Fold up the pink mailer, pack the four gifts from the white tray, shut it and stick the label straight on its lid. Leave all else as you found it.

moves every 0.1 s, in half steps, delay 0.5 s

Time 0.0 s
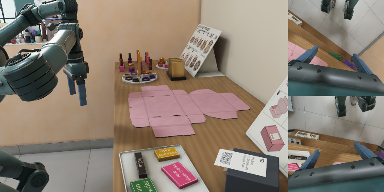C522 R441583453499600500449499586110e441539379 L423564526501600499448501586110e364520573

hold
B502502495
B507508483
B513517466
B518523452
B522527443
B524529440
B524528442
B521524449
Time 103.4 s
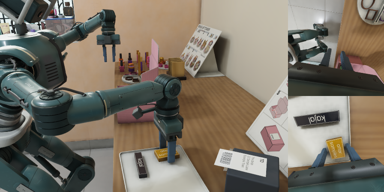C522 R514616415500600500472500596060e449560379 L456577564500598482600500502030e406548624

R500500500500500500495
R500500500500500500495
R500500500500500500495
R500500500500500500495
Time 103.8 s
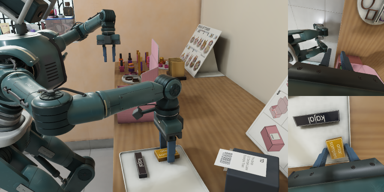C522 R514616416500600500472500596055e449560379 L456577564500598482600500502030e406548624

R500494500
R500464500500500500495
R500432500
R498418501
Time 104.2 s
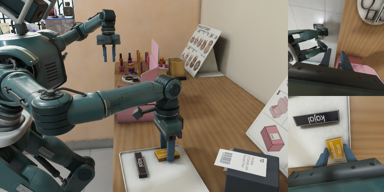C522 R514616416500600500472500596046e449560379 L456577564500598482600500502030e406548624

R498424501
R500454500
R500484500
hold
hold
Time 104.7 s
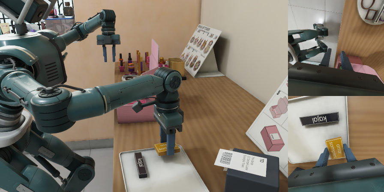C522 R514608416500600500472500596045e450558379 L456577564500598482600500502030e406548624

R482462514
R463428530500502500500
R444432545500506500500
R431460557500510500500
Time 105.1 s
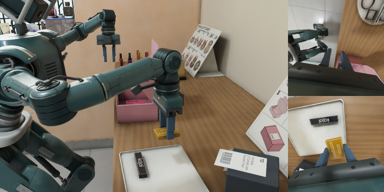C522 R514597416500600499472500596045e450555379 L456577564500598482600500502030e406548624

R425482562500512500500e490490492
R423494568501512502500e493490494
R425500573501512502500
R433504580501512502500
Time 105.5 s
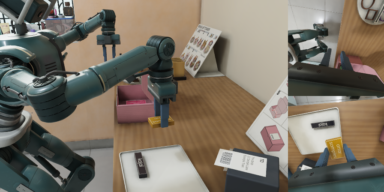C522 R509587420501600499474501596045e450552379 L456577564500598482600500502030e406548624

R445506588503510501500
R457506594503508501500
R471506601
R485508603500502500500
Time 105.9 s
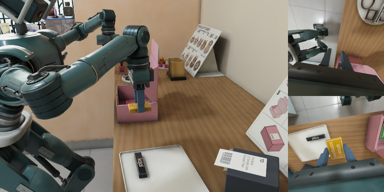C522 R492584434501600499482501598045e448549378 L456577564500598482600500502030e406547624

R492510604e553488579
R498508604e548486588
R511508603e542490589
R525512599
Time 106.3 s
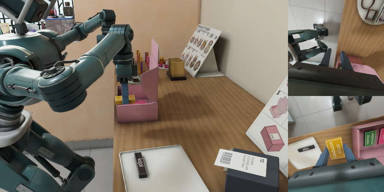C522 R481585453500600500489501599045e454548384 L456577564500598482600500502030e406548624

R536522589
R541536576
R531554550
R517570523
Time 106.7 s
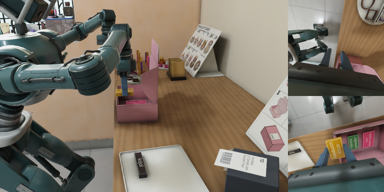C522 R480586476500600499490501599045e466546402 L456577564500598482600500502030e406548624

R507576506
R502572499
R502544499
hold
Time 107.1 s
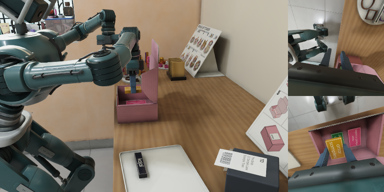C522 R487593495500600499490501599045e473547421 L456577564500598482600500502030e406548624

R500500500
hold
hold
R499504498
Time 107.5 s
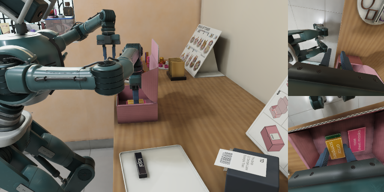C522 R488608496500600500490500599045e474555423 L456577564500598482600500502030e406548624

R499508498
R500510500
R500510500
R500510500
R500510500
R500510500
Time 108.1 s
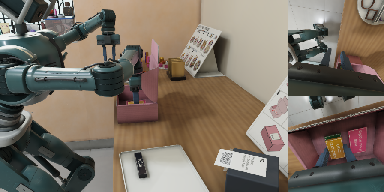C522 R488609496500600500490500599045e474556423 L456577564500598482600500502030e406548624

R499510498
R500500500
hold
hold
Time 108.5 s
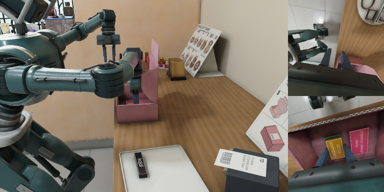C522 R488611496500600500490500599045e474557423 L456577564500598482600500502030e406548624

hold
hold
hold
R500500500500500500514
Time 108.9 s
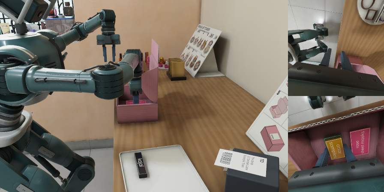C522 R488612496500600500490500599045e474558423 L456577564500598482600500502030e406548624

R497500499
hold
R500500500
hold
R500470500
R500426500
R496400495
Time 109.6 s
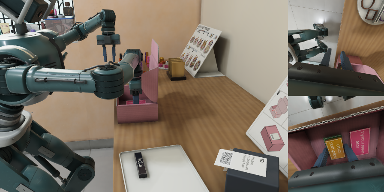C522 R488612496500600500490500599056e474558423 L456577564500598482600500502030e406548624

R490398487
R478420461
R463452433
R462476410
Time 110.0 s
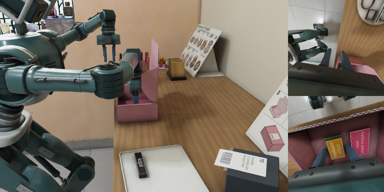C522 R488610496500600500490500599059e474557423 L456577564500598482600500502030e406548624

R470486399
R484490395e453486405
R496494392e442484401
R504494391499506503500e440496411
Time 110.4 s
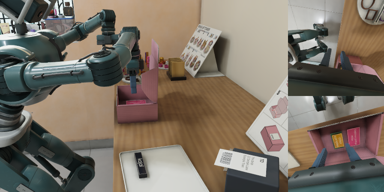C522 R485589492501600500490500599059e472547420 L456577564500598482600500502030e406548624

R506494392499516503500
R507494394500534500500
R508494391500556500497
R511494397500578500500
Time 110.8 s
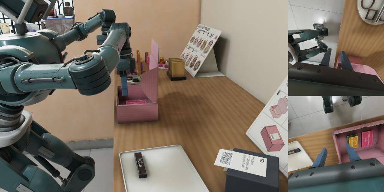C522 R479585471501600500490500599059e465545399 L456577564500598482600500502030e406548624

R512496405500594500500
R513498411498604501500
R512500415500606500497
R520510417500600500500e456502476
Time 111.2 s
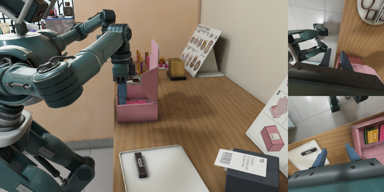C522 R480584448500600500503500600059e451546381 L456577564500598482600500502030e406548624

R528526415500590500500
R537548422500562500500
R544568436497528499500
R534556458
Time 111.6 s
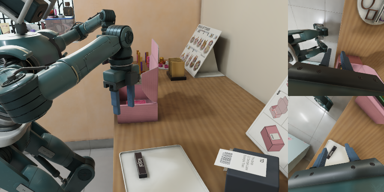C522 R483583428500600500558500582056e438549370 L456577564500598482600500502030e406548624

R517526484
R504504498
hold
R500500500500500500500
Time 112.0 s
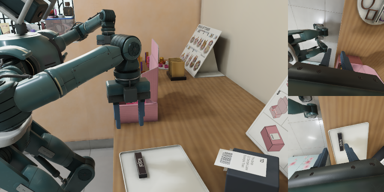C522 R488587410500600501597500523053e430551366 L456577564500598482600500502030e406548624

R500500500
R501508502500500500495
R502542505502500499500
R503570507
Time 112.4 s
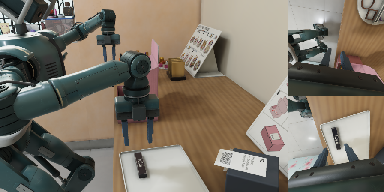C522 R493596402500600499599500517053e430553366 L456577564500598482600500502030e406548624

R502568505500498500495
R500552504500498500500
R499546503500500500495
R500540500
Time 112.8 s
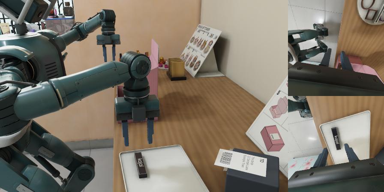C522 R494597403500600500599500517049e430553366 L456577564500598482600500502030e406548624

R500522500
hold
hold
R500500500500500500495
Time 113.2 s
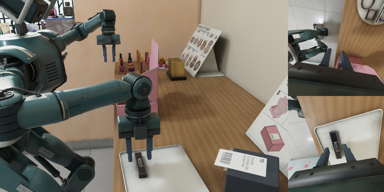C522 R494611404500600500598500517039e430556366 L456577564500598482600500502030e406548624

hold
R500500500500500500495
hold
R500500500500500500495
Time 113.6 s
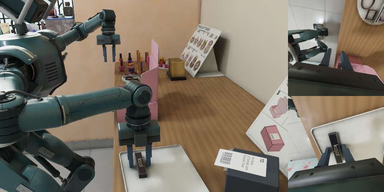C522 R494615404500600500599500517038e430557366 L456577564500598482600500502030e406548624

hold
R500500500500500500495
hold
R500500500500500500495
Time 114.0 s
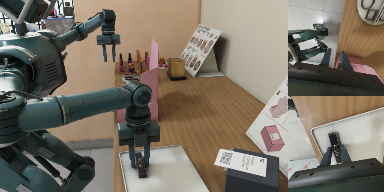C522 R494615404500600500599500517028e430557366 L456577564500598482600500502030e406548624

hold
R500492500500500500495
R500460500
R500430500
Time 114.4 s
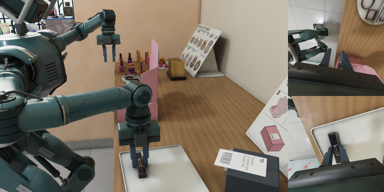C522 R494615404500600500599500517021e430557366 L456577564500598482600500502030e406548624

R500418500
R500426500
R500458500
R500488500
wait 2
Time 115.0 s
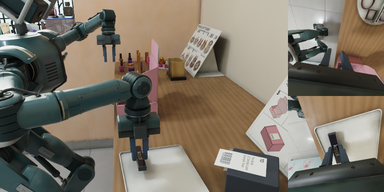C522 R494607404500600500599500517021e430555366 L456577564500598482600500502030e406548624

R485462515500496500500e495486498
R469428534500486500500
R464432558500456500500
R469458577501422502500
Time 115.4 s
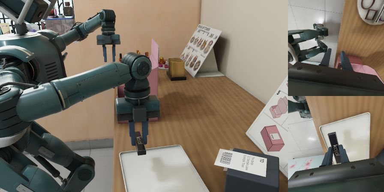C522 R494597404500600500599500517021e430554366 L456577564500598482600500502030e406548624

R475480586501404502500
R480492588500398500500e539486524
R482500591500398500500
R482502598500402500500
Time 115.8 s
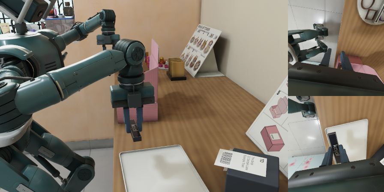C522 R490587409501600500597500526021e430551366 L456577564500598482600500502030e406547624

R484502601500416500500
R487502602500432500500
R489504603500454500500e561484563
R492506604500474500500
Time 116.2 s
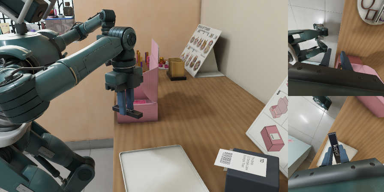C522 R484583428500600500555500584021e438548370 L456577564500598482600500502030e406548624

R494506604500488500500
R497508605
R501508605
R505506603
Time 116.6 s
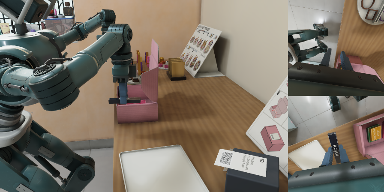C522 R481584450500600500498500600021e451546381 L456577564500598482600500502030e406548624

R511506603502500499500e533490593
R517508602e526488596
R522506602
R523510599
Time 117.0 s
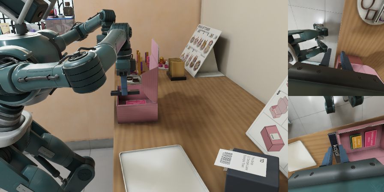C522 R480585473500600499490501599021e464543399 L456577564500598482600500502030e406548624

R520524589
R518542573
R513560543
R507574516
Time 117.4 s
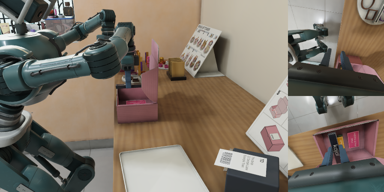C522 R482587496500600500490500599021e472541420 L456577564500598482600500502030e406548624

R505578502
R502574499
R501544497
R499514498
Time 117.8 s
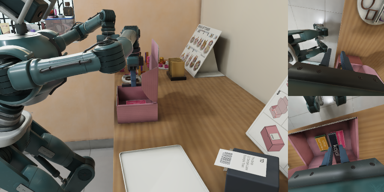C522 R486594514500600500490500599021e474543439 L456577564500598482600500502030e406548624

hold
hold
hold
hold
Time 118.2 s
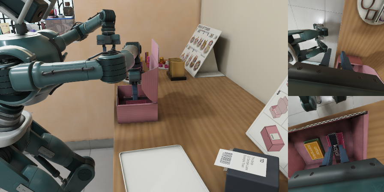C522 R486610515500600500490500599021e475552441 L456577564500598482600500502030e406548624

R502498499
hold
R502498499
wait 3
R500502500
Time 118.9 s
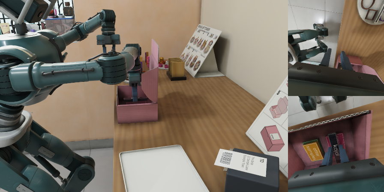C522 R487610515500600500490500599021e475553441 L456577564500598482600500502030e406548624

R500506500
R498510501
R498512501
R497510499
R497510499
R500510500
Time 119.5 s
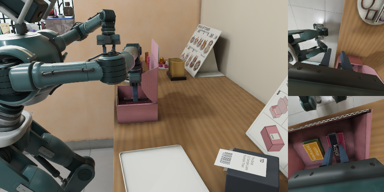C522 R487610515500600500490500600021e475553441 L456577564500598482600500502030e406548624

R500510500
R500500500
hold
hold
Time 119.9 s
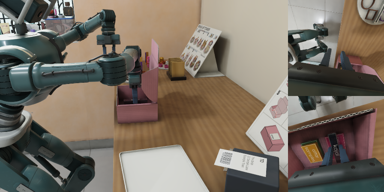C522 R486612515500600500490500600021e475554441 L456577564500598482600500502030e406548624

hold
hold
hold
R500500500500500500514
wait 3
R500498500
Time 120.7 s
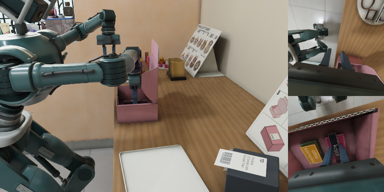C522 R486613515500600500490500600021e475554441 L456577564500598482600500502030e406548624

R500466500
R500422500
R496396495
R492394486
R484416459
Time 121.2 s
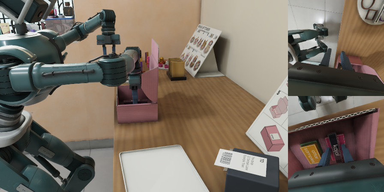C522 R486613515500600500490500600035e475554441 L456577564500598482600500502030e406548624

R472446427
R465466406
R462476401
R463478398501508502500
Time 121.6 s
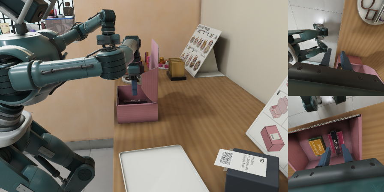C522 R486599514500600500490500600035e474547440 L456577564500598482600500502030e406548624

R467478397503518503496
R478480398511542504500
R491482401517572508495e440504382
R499486410521590513496
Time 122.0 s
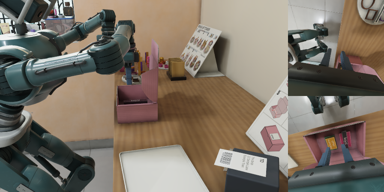C522 R481585500500600501490499599035e473541426 L456577564500598482600500502030e406548624

R505488423523594516494
R509490432521596521500
R513490435520596524496
R513490435519594529500e431512439
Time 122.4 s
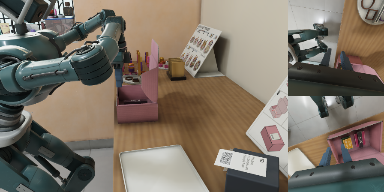C522 R474580481500600503500497600031e466541403 L456577564500598482600500502030e406548624

R513490435521592532500
R508492455515564524500
R503498483505526511500
R502500499
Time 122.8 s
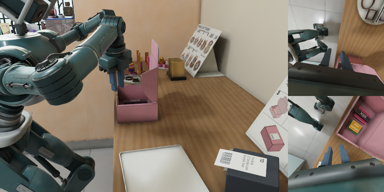C522 R475577460497598522571486570024e451544381 L456577564500598482600500502030e406548624

hold
R502500499499500498495 L502500499500500500507
R528494494513500501500 L531490501482498499500
R566486486534498502495 L573476507459494496514
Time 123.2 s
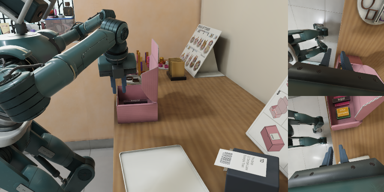C522 R477575448496593537599499513020e437548370 L456577564501598482600500502030e406548624

R589484484546498504500 L600468508446492496500
R594484491548500505497 L606466507441494496504
R594490508548500505500 L604466502441494496500
R590496530548500505497 L604468493441494496500
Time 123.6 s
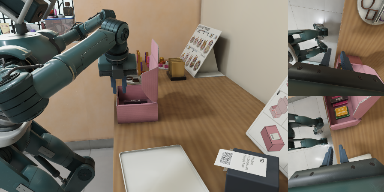C522 R478575447496593537599500510015e437548370 L456577564500598482600500502031e406548624

R583502548546500504500e553524540 L603470476441496496500e556514477
R577508560543500503500e556526547 L598474458443498495497
R555514563532500503500 L576486444454498494500
R528522562519502503500 L551502433470500496495
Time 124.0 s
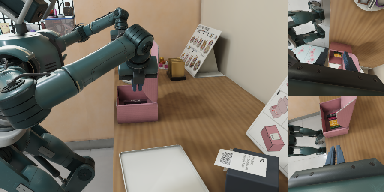C522 R495571445493577563599500511005e439552371 L475571566504585448600499507049e409550624

R505522559509502500500 L528512430484500498500
R493522553 L515520430496498500494
R492516536 L508524431e515508489
R498508514 L505524432500500500494e518502487
